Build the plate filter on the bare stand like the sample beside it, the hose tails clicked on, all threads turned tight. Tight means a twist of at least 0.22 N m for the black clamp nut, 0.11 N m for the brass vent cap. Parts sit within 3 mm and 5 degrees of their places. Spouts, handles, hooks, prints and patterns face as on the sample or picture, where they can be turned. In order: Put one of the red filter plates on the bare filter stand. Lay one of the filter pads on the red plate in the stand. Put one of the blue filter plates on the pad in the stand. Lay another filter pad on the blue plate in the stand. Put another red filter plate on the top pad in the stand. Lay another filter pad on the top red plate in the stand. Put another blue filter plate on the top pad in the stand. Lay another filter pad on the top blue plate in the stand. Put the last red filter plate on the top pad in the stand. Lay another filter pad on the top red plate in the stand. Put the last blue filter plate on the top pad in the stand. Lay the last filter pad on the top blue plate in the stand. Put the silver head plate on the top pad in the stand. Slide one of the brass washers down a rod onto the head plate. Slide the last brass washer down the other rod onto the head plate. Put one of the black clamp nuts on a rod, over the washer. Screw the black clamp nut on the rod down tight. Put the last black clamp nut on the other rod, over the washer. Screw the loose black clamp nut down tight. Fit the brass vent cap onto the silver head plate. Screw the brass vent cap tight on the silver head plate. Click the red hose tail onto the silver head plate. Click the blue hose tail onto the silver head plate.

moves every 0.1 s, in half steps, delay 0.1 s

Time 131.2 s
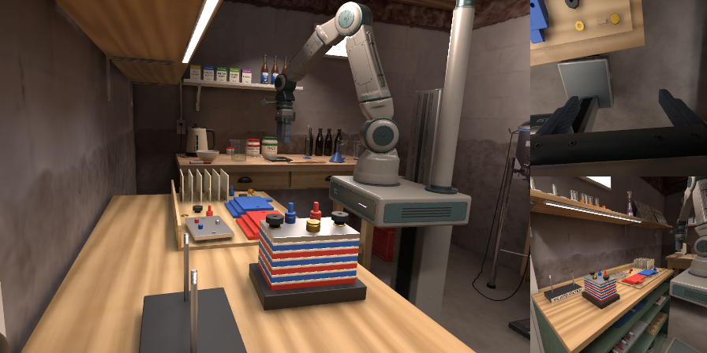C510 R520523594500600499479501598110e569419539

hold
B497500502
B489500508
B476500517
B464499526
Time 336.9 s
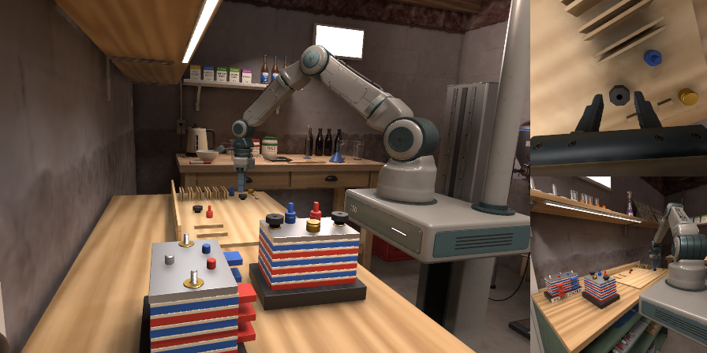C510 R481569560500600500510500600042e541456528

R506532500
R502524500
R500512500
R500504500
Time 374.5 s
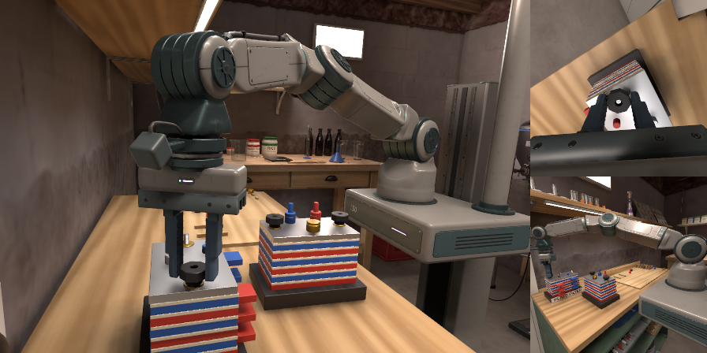C510 R482546340500600500403500524032e527480415

R500498500500614500500
R500498500498614500500
R500498500498614500500e503494497
R500498500498614500500
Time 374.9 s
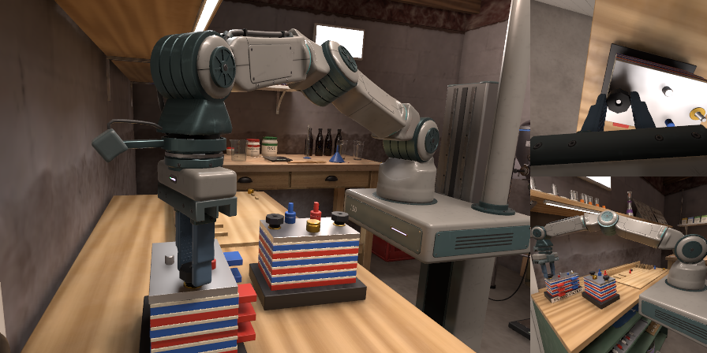C510 R482546340500600500449500586032e529478414

R500498498498612500500
R500498498498598500500
R500498498498580500500
R500498498498562500500
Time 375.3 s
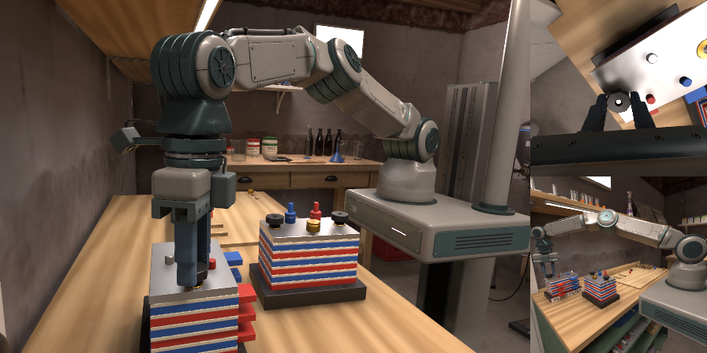C510 R482546340500600501523499597032e531477413

R500498498500548500500
R500498498500532500500
R500498500500518500500
R500498500500512500500
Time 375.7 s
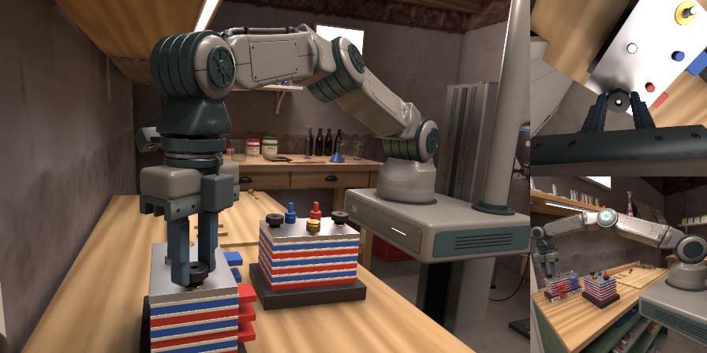C510 R482546340500600500555499584032e532477412

R500498500500510500500
R500498498500510500500
R500498498500508500500
hold
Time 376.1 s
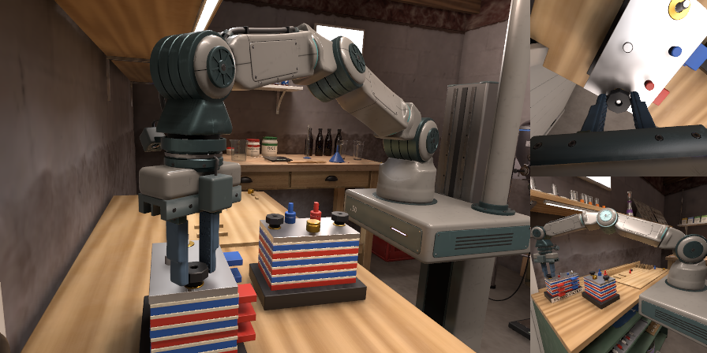C510 R482546340500600501561499579032e532477412

hold
R500488498498502500510
R500480498
R500480502
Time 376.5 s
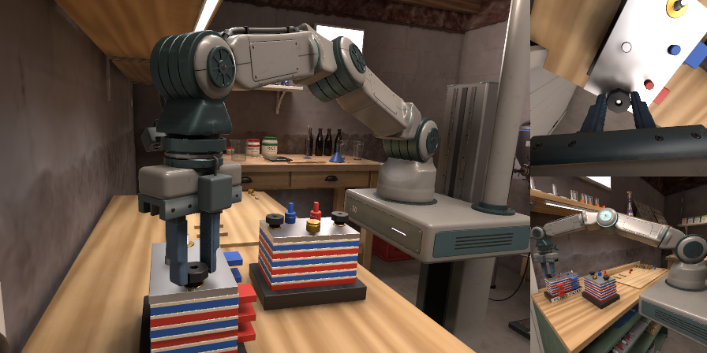C510 R482545340500600500562500579042e532476412

R501486504
R500480515500498500500
R503472530500496500500e494460533
R503476561500490500500e489434561
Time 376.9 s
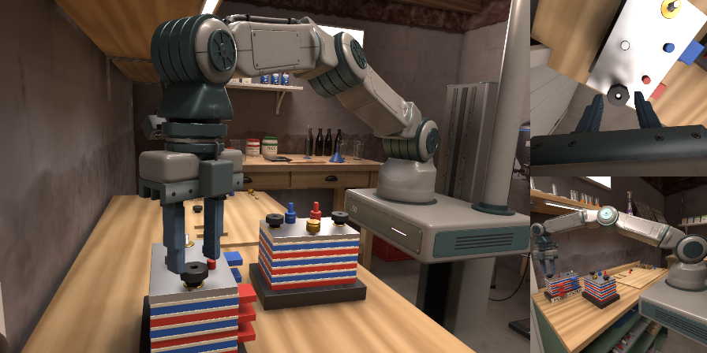C510 R483541341500600500562500579042e532473413

R502488589500484500500
R500500614500480500500
R497506627500480500500
R494512632500478500500
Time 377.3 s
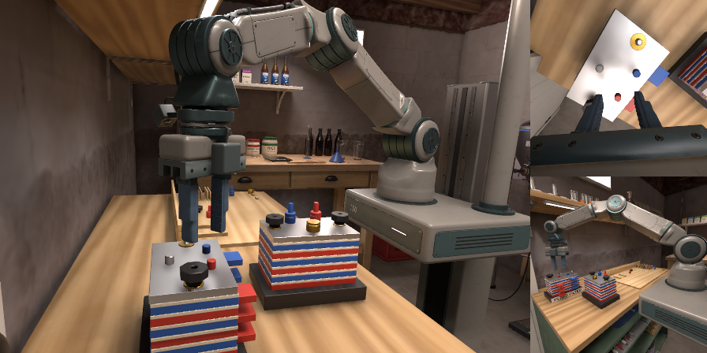C510 R483539357500600500554500584042e531458428

R491514634500478498500e497448594
R487514633502478499500e498460590
R483516632502480500500e499468586
R482516631500480500500
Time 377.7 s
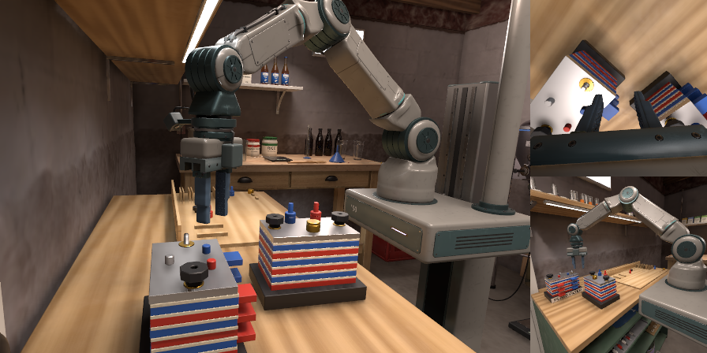C510 R481541385500600500540500592042e531446447

R480516631500480500500
R475516632500480500500
R474518630500480498500
R471516631500482498500
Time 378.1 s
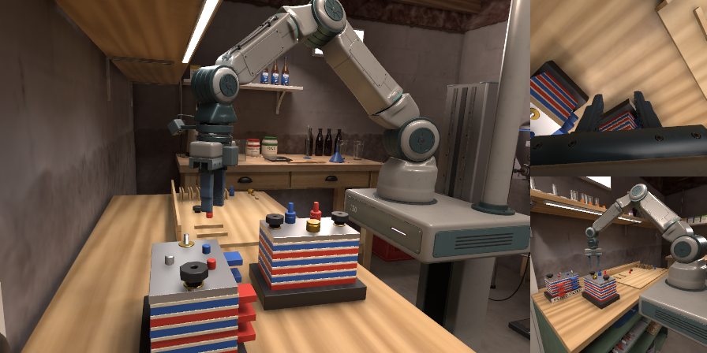C510 R477545411500600500526501597042e531441464

R469518630502482500500e498502574
R467518630502482500500
R466520628500482500500
R464520627500484500500
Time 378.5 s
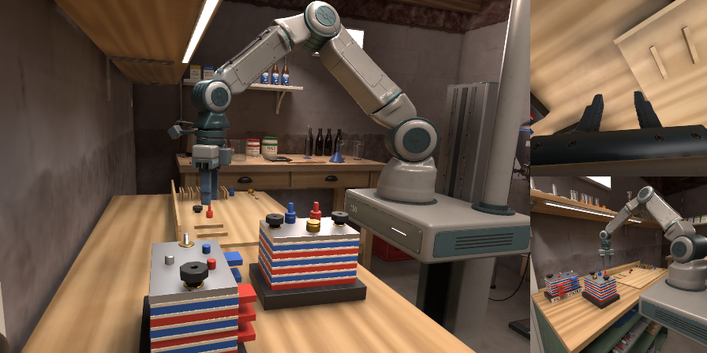C510 R471548438500600500513500599042e531441479

R464522627502484500500
R464524627502484500500e493526570
R462524627500486500500
R460526626500486500500
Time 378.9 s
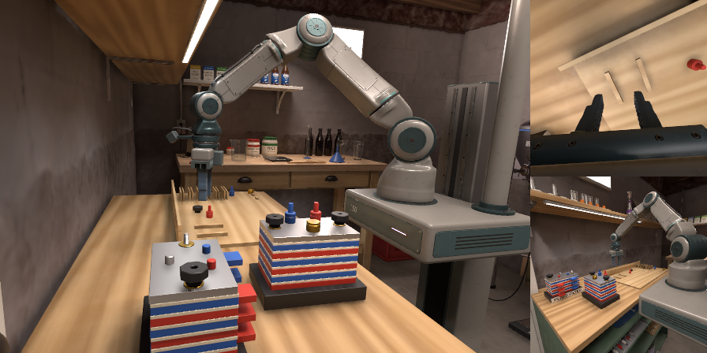C510 R463553464500600500501500600042e530445493

R461528624500486500500
R461530622502488500500
R459532622501488502500e487554561
R462534612500490502500
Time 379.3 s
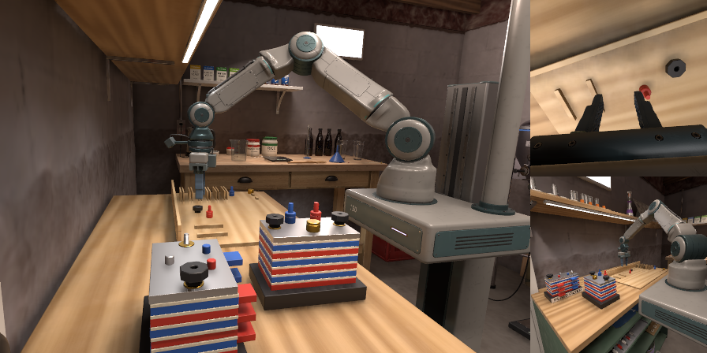C510 R455558490501600500492500600042e528454506

R467534597500492500500
R477528566
R486520538502498500500
R494510517
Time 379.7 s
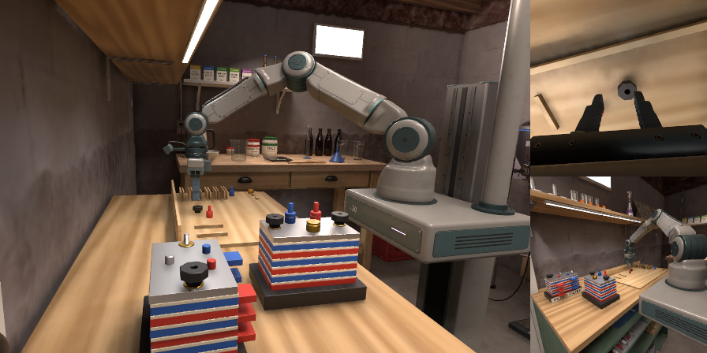C510 R448565509501600500486501599042e525465515

hold
R500502500
hold
R502502500
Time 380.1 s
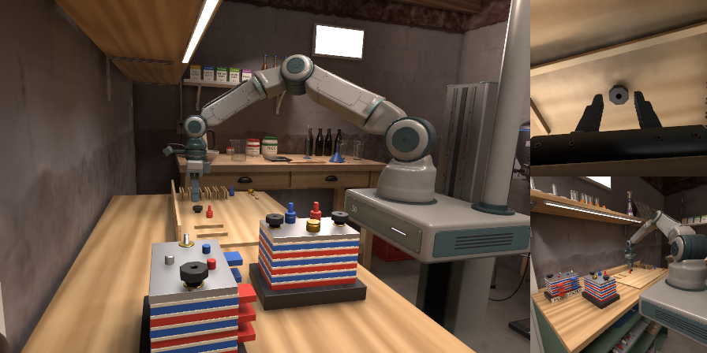C510 R447566512500600500486500599042e524466516

R506508501
R510518500
R510528500
R508534500
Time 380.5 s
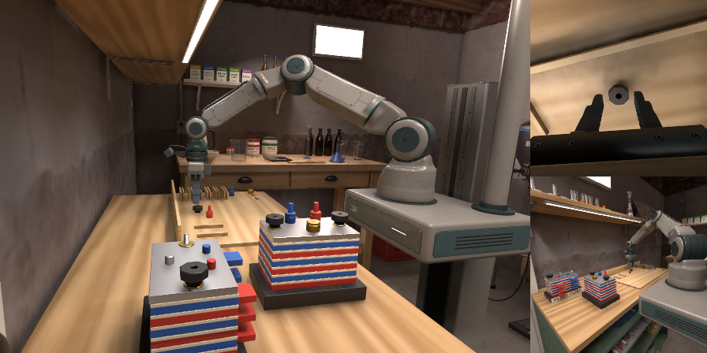C510 R448568512500600500486500599042e524466516

R504532501
R502524500
R500512500
hold
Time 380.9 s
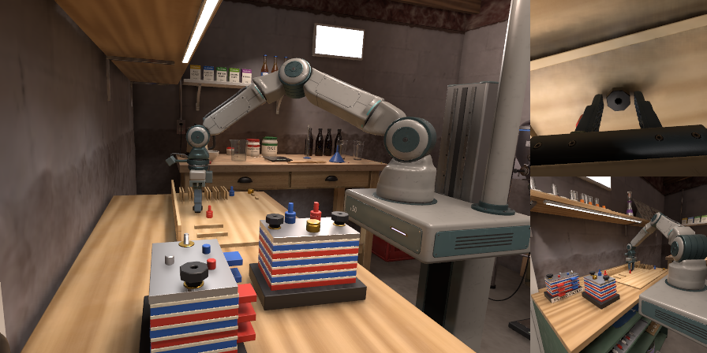C510 R449575512500600500486500599042e523469517

hold
hold
R500500500500500500476
hold
hold
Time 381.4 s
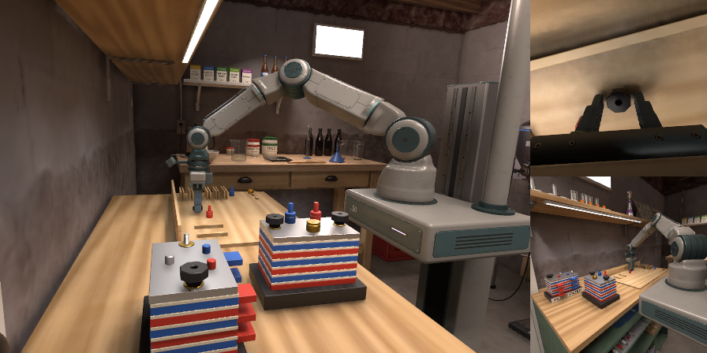C510 R449575512500600500486500599034e523469517

hold
R500494500500498500500
R500486498
R500478485500490500500
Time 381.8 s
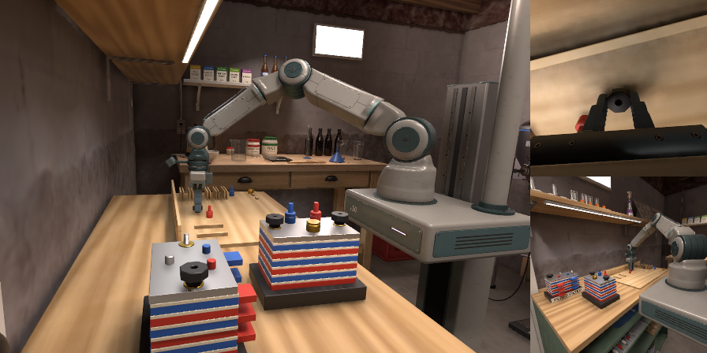C510 R449574512500600500485500599031e523469517

R498476468500478500500
R497474448500464500500
R499474432500452500500e501486488
R501472422500446500500
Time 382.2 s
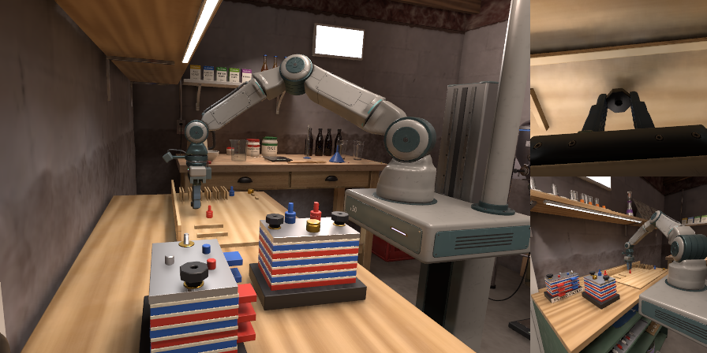C510 R449570504500600500467500594031e524466515

R504472419500442500500
R505474415500442500500
R507474415500442500500
R509476416498442500500
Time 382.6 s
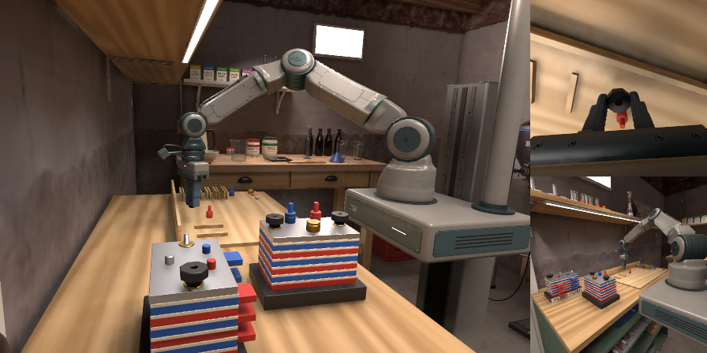C510 R450564487500600500432500573031e523463510

R509476416498442500500
R511476416500442500500e495496480
R511476414500442500500
R513476415500442500500
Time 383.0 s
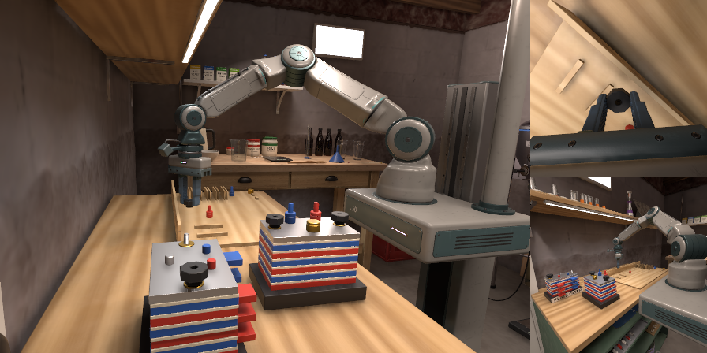C510 R452559470500600500408500539031e522461506

R515476415500442500500
R517478414500442500500
R517478414500444500500
R517478414498444500500e488504472
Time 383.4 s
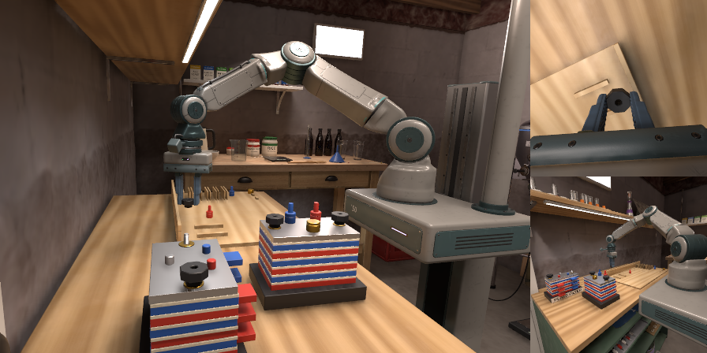C510 R455554453500600500400500499031e521460500

R518478412498442500500e488506472
R519480414500442500500e487508470
R520478412500442502500
R522480413500442502500
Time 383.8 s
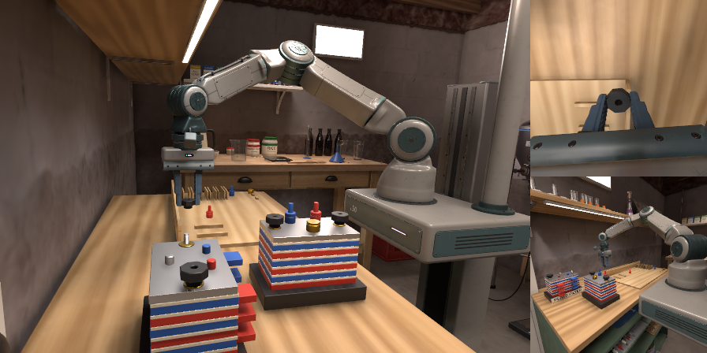C510 R459550435500600500409500459031e518461493

R524480411500442500500
R524482411500442500500
R525480409500442500500
R524480411500442500500e485518453
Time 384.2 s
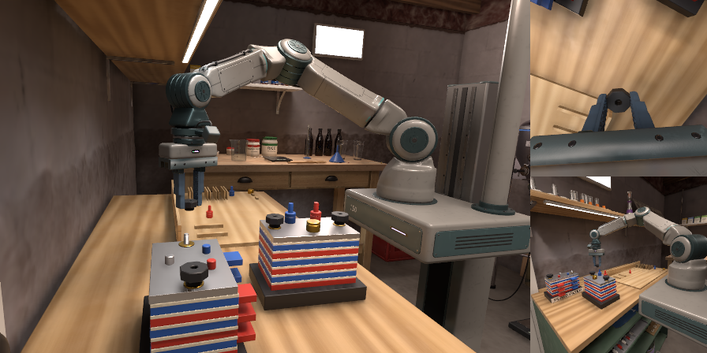C510 R464546417500600500434500425031e516462485

R525480409500442500500
R524484411498444500500
R527484410498444500500
R529484410500442502500
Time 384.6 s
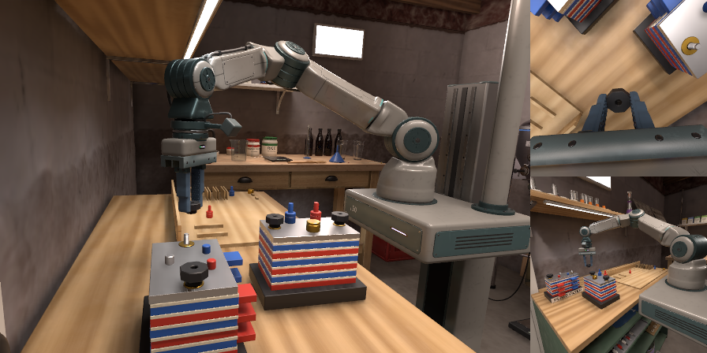C510 R469542398501600500469500405031e513465474

R529484408500442502500
R526486412500444500500e495526437
R524490421500450500500
R517498438500460500500
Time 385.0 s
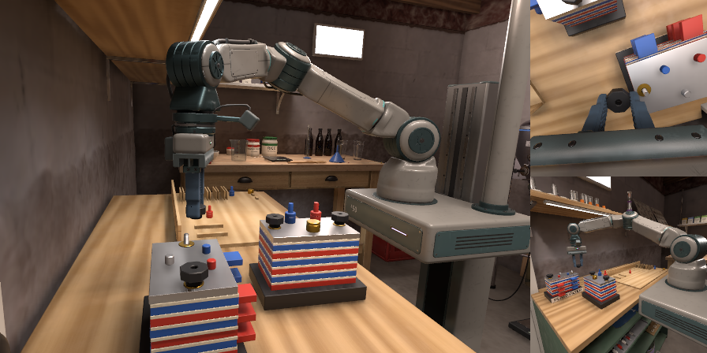C510 R474539380500600500509500400031e512469460

R513500458500474502500
R508502477500486500500
R502500492498494500500
R500500498
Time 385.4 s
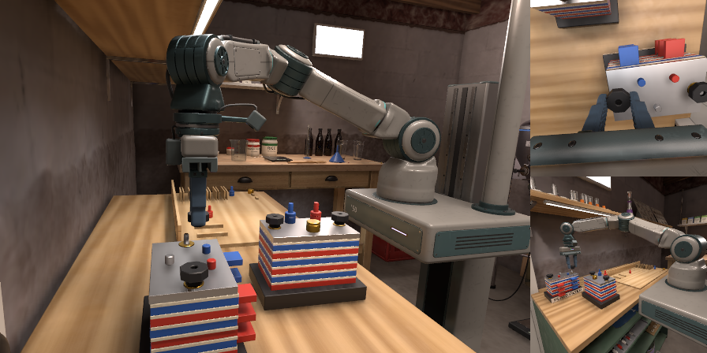C510 R477539372500600500526500404031e512472452

hold
hold
R498500500
R494500500
R490502500
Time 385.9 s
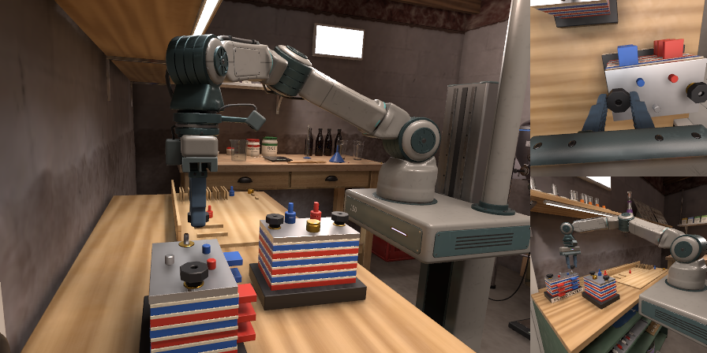C510 R477539372500600499526499404031e512472452

R488502497
R488502497
R488502497
R488504497
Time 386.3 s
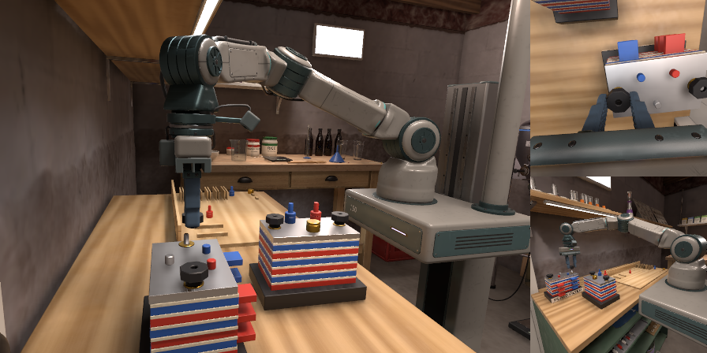C510 R475540371500600500526500403031e512474451

R490504498
R494506499
R498506500
R500506500
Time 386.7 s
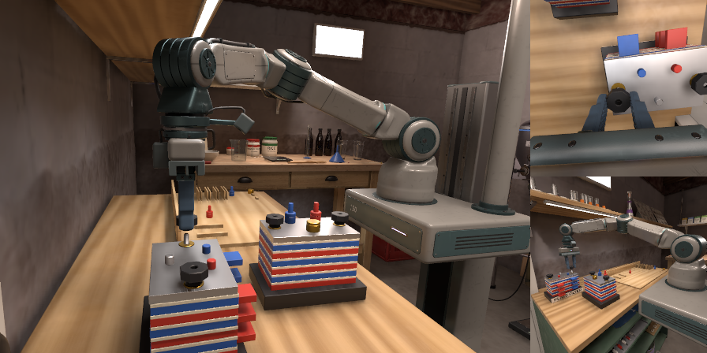C510 R473541371500600500526500404031e512475450

R500506500
R500508500
R500510500
R500510500
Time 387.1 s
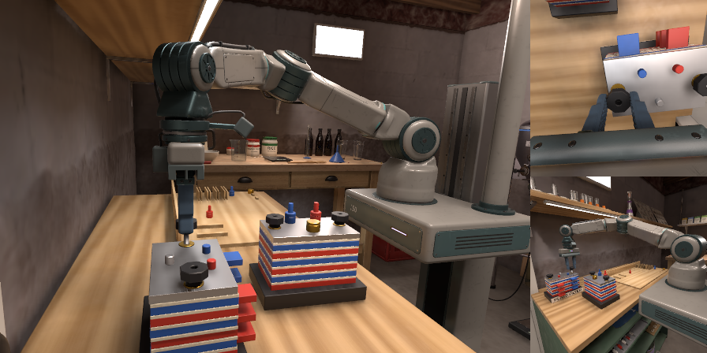C510 R473542371500600499526499404031e511475450

R500508502
R500508502
R500510500
R500510500
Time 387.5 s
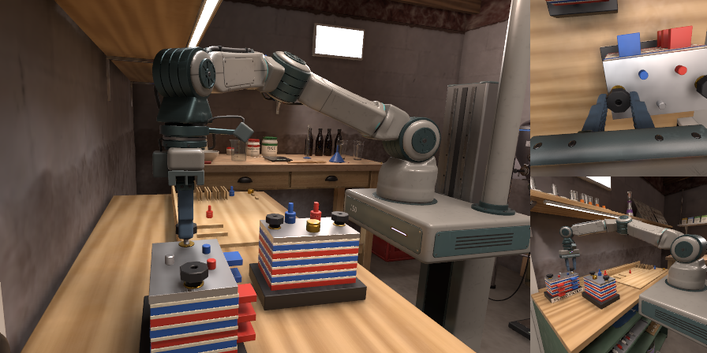C510 R472544371500600499526499404031e511476450

R500508500
R500504500500500500500
hold
hold
R500504500500520500500
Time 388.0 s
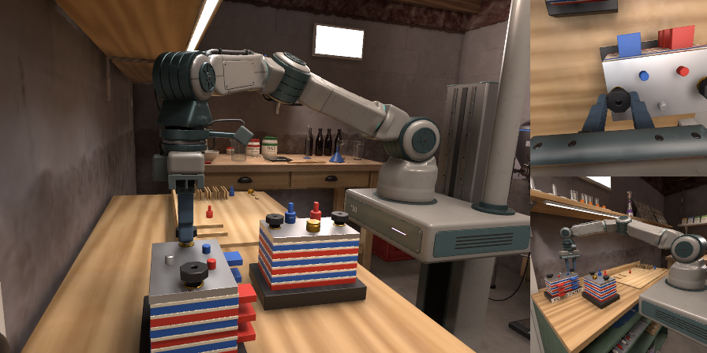C510 R472545371500600500526500403031e511477449

R500504500500542500500e500500500
R500504500500572500500
R500504500500596500500
R500504500500610500500
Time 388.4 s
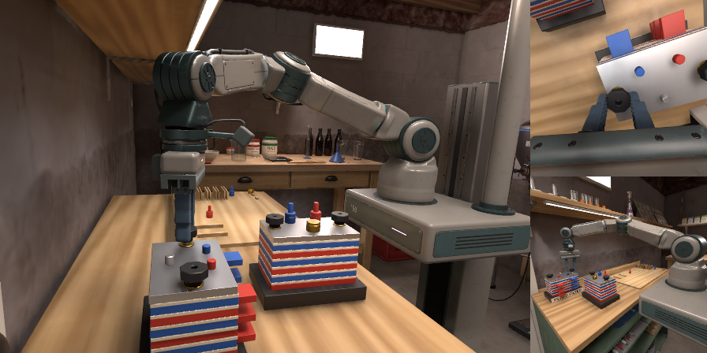C510 R472545371500600500499500400031e511476449

R500504500500614498500e508486492
R500504500500612498500
R500504500500612498500
R500504500500612498500
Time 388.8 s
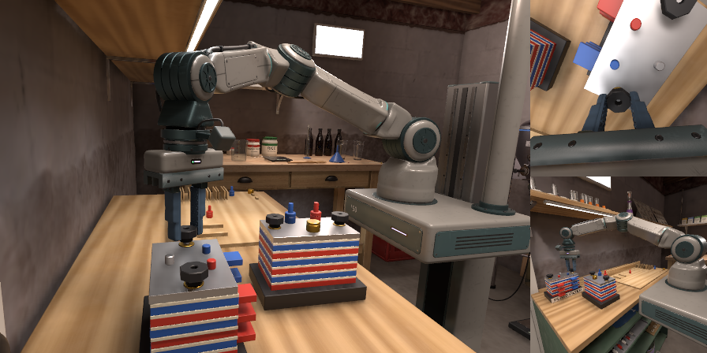C510 R473545371500600500429500429031e513472448

R500504500500614498500e509486490
R499504498500612498500
R499504498500612498500
R498504500499612498500
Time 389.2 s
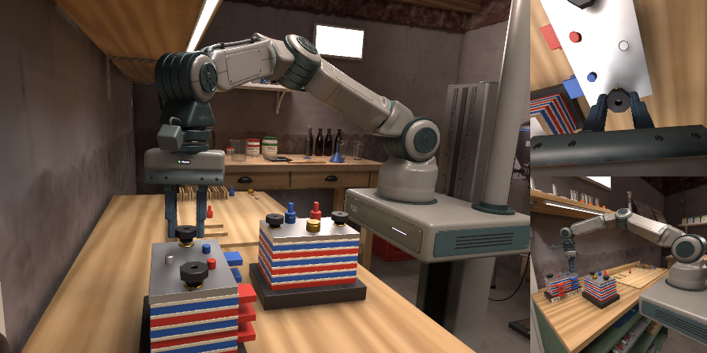C510 R473545371499600500400499501031e516468445

R498504500499612498500e511488488
R496504499499612498500
R496502499498612500500
R496502499498612500500
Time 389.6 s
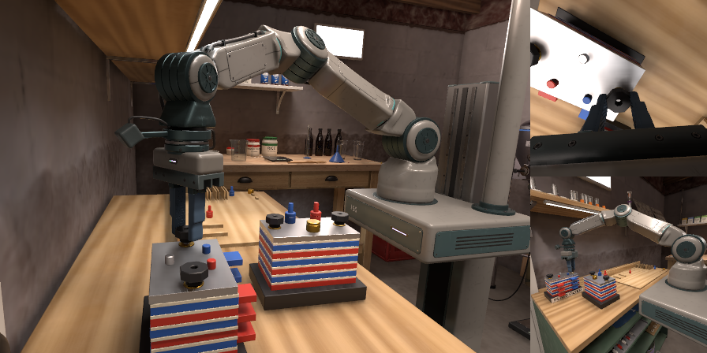C510 R473545371500600500437500578031e520463441

R496502499498612500500e512488486
R496502499498614500500
R496502501498614500500
R496502501498612500500
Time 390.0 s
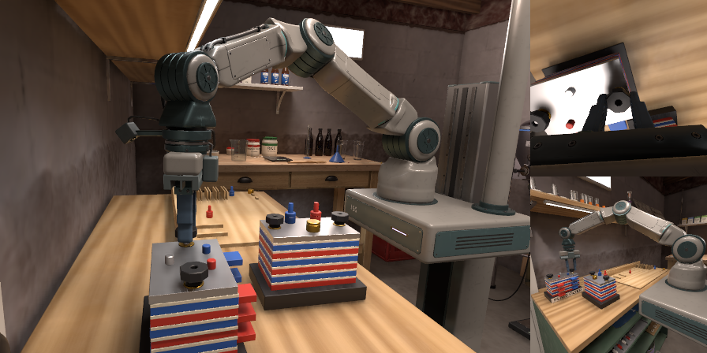C510 R473545371500600500502500600031e522461439

R496502501498612500500e514490485
R495502503500612500500
R495502503500612500500
R497502503500612500500
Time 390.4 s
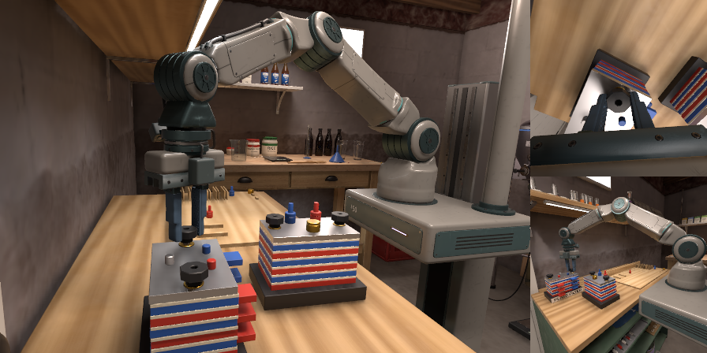C510 R473545371500600500572500569031e526459435

R497502503500612500500e514492485
R497502503500612500500
R497502503500610500500
R499502506500592500500
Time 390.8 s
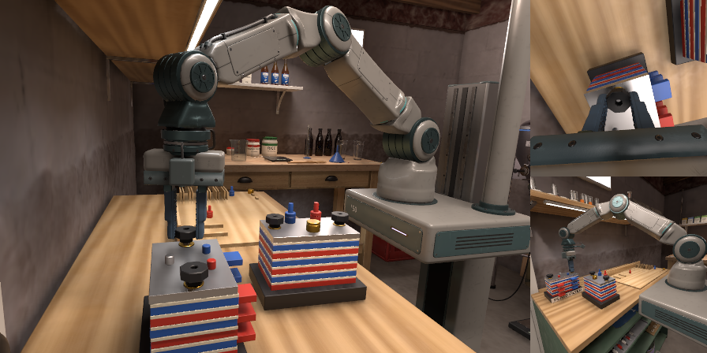C510 R473545371500600500600500498031e529457431

R499502504500570500500
R499500504500540500500
hold
hold
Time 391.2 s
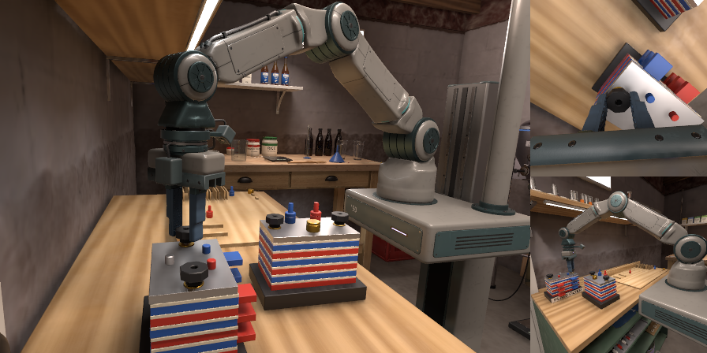C510 R473545371500600500586500449031e532457428

hold
R499502506500490500513
R499502506500476500500
R499500504500454500500
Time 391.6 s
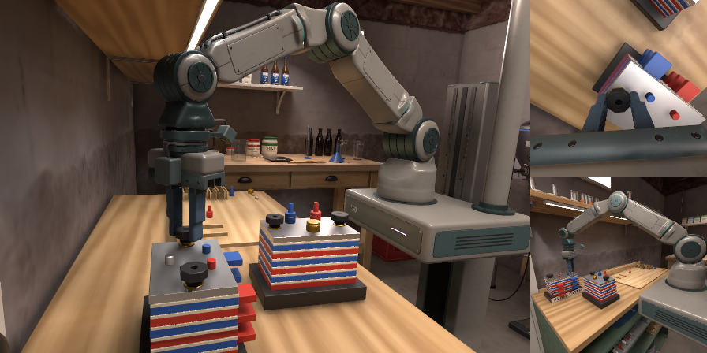C510 R473545371500600500587500450036e532456428

R500498498500432500500e485504517
R500500498500408500500
R500500502500392500500
R500500500500386500500
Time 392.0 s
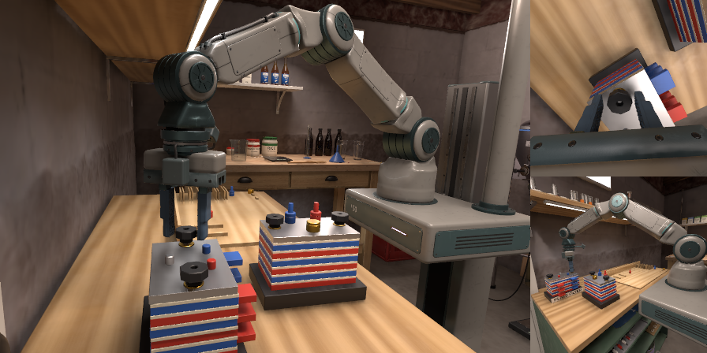C510 R472546371500600500600500503044e528457432

R502500499500384500500
R500500500500384500500e480512524
R500500502500384500500
R500500500500386500500
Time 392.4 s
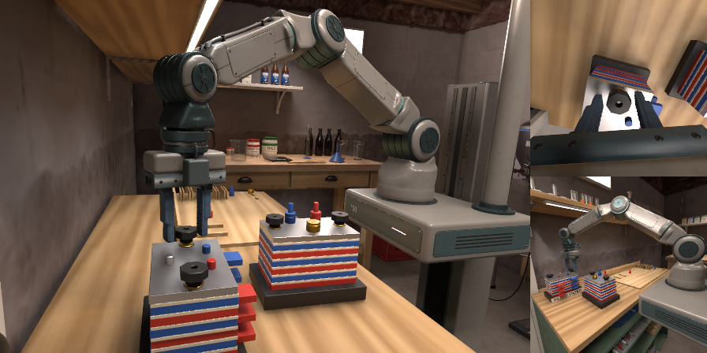C510 R473546371500600500573500568044e526459435

R502500500500386500500
R502500500500384500500e481516520
R500500502500384500500
R498502500500384500500
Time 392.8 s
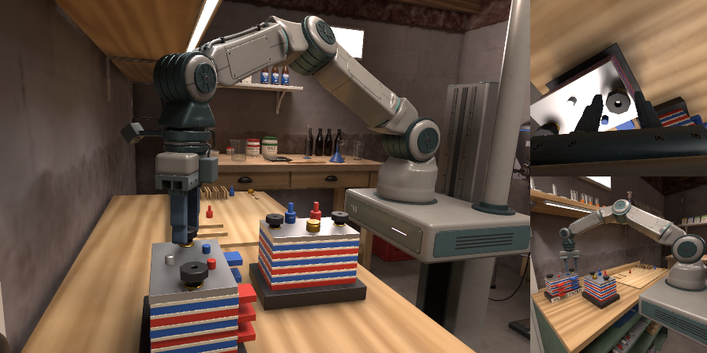C510 R473545371500600500501500600044e522461439

R500500498500384500500
R502500500500384500500e483518518
R502500500500384500500
R500500500500386500500
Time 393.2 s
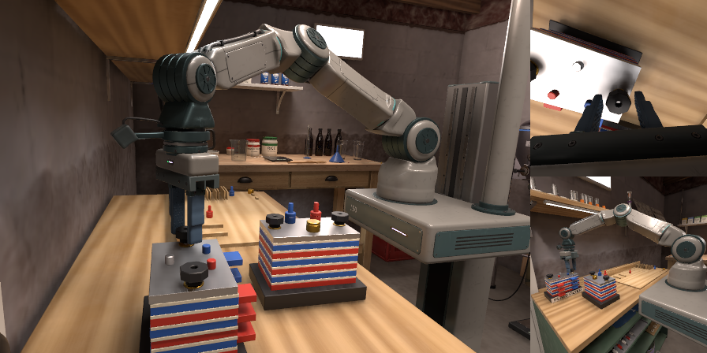C510 R473546371500600500427500568044e519465443

R500500498500386500500
R500500500500384500500e485520517
R500500502500384502500
R500500500500384500500
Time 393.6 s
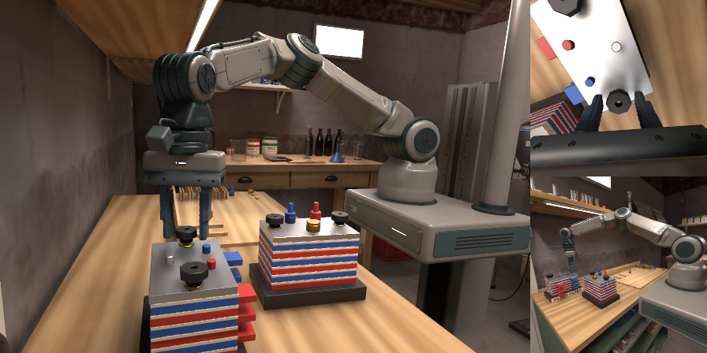C510 R473545371500600500400500494044e516469445

R500500498500384500500e487522511
R502502499500384500500
R500500502500384500500
R500500502500384500500
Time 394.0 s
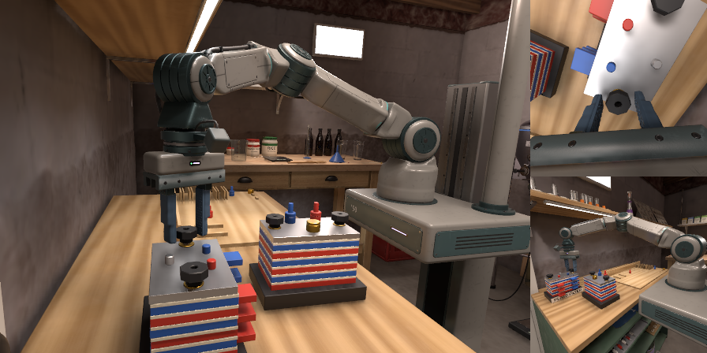C510 R473546371500600500437500423044e513473448

R500500500498388500500e489522512
R500500498498406500500
R500500500500432500500
R502500500500462502500
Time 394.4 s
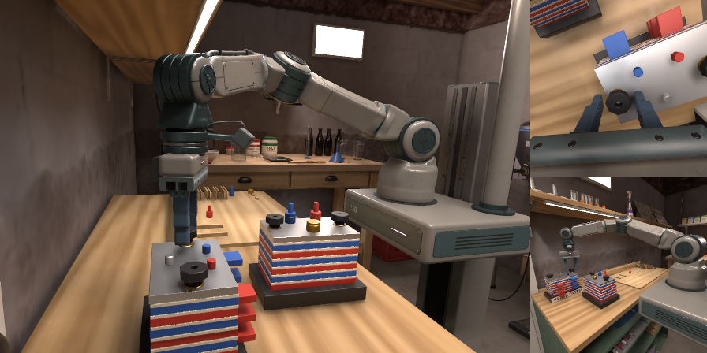C510 R473545371500600500514500401044e511477449

R502500500
hold
hold
R500500500500520500475
